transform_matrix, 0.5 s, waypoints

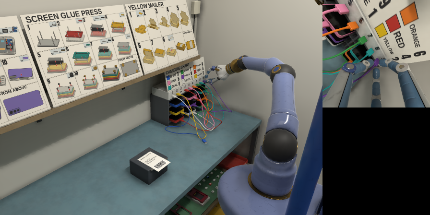R 637 -479 201, 82 1 -57, 30 -86 41, 16, tips 0 -16 147, 14 8 147, -14 8 147. Base. Camera -129 827 759, 59 -67 -45, -75 -66 0
matrix: 0.486 0.297 0.822 0.637 0.509 -0.861 0.010 -0.479 0.711 0.414 -0.569 0.201; gripper: 0.016; thumb: 0.000 -0.016 0.147; index: 0.014 0.008 0.147; middle: -0.014 0.008 0.147
base: 0.000 0.000 0.000

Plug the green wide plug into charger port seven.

matrix: 0.479 0.290 0.828 0.644 0.508 -0.861 0.008 -0.487 0.715 0.417 -0.560 0.185; gripper: 0.000; thumb: 0.000 -0.006 0.144; index: 0.004 0.003 0.142; middle: -0.004 0.003 0.142
